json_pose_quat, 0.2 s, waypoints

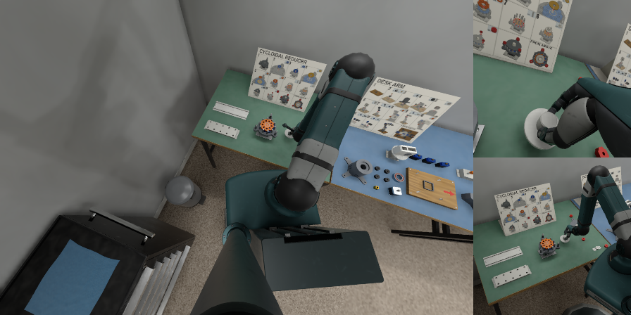R 479 -207 67, 23 19 -95, 63 -78 0, 12, tips 15 29 124, 16 68 125, 6 43 65. Base. Camera -4 169 927, 36 -2 -93, -7 -100 0
{"arm": {"position": [0.479, -0.207, 0.067], "rotation": [0.049, -0.933, -0.328, -0.142], "gripper": 0.012, "thumb": [0.015, 0.029, 0.124], "index": [0.016, 0.068, 0.125], "middle": [0.006, 0.043, 0.065]}, "base": [0.000, 0.000, 0.000]}

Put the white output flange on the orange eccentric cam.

{"arm": {"position": [0.483, -0.192, 0.105], "rotation": [0.052, -0.927, -0.344, -0.141], "gripper": 0.000, "thumb": [0.016, 0.040, 0.122], "index": [0.017, 0.057, 0.122], "middle": [0.006, 0.044, 0.064]}}
